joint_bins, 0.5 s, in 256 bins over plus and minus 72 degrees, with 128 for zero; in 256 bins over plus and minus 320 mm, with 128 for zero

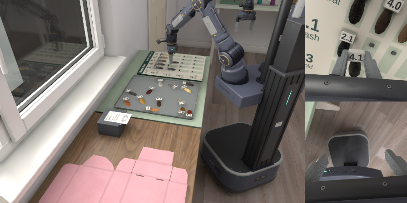R joints -25 11 5 106 -19 74 37, 361 -109 241, 0 0 -100, 0 -100 0, 110. L joints 16 26 -13 99 -17 47 55, 423 408 64, -1 0 -100, 95 -32 -1, 29. Torso joints 430. Base. Camera -992 1068 815, 77 -29 -58, -35 -94 0

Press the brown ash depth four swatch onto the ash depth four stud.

128 128 128 128 128 128 128 255 131 138 134 117 126 130 107 45 128 128 128 128
